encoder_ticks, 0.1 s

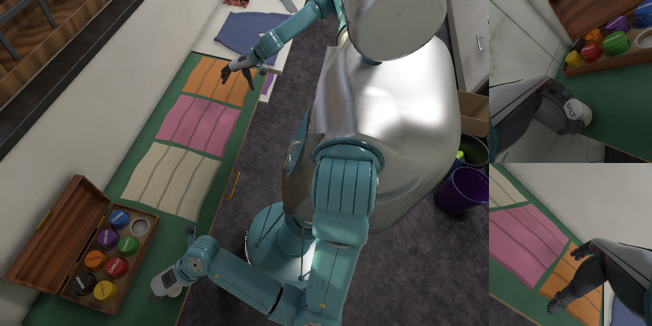R joints 42 76 -70 126 25 -54 70, 400 -321 903, 0 0 -100, 100 0 0, 96, tips 15 -12 123, 21 106 124, 4 106 125. L joints -13 33 2 116 0 -75 60, 362 423 827, 0 0 -100, -71 -71 0, 41, tips 15 -17 125, 21 -74 126, 4 -73 125. Torso joints 370. Base. Camera 162 506 1696, 12 -52 -85, -96 -29 4
2522,2913,1255,3482,2329,1439,2840,96,15,-12,123,21,106,124,4,106,125,1902,2420,2070,3366,2052,1190,2729,41,15,-17,125,21,-74,126,4,-73,125,370,0,0,2048

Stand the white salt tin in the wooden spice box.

2521,2913,1254,3481,2328,1439,2840,96,15,-12,123,21,106,124,4,106,125,1905,2446,2087,3421,2085,1131,2725,26,16,-33,122,21,-63,124,4,-68,124,371,0,0,2048
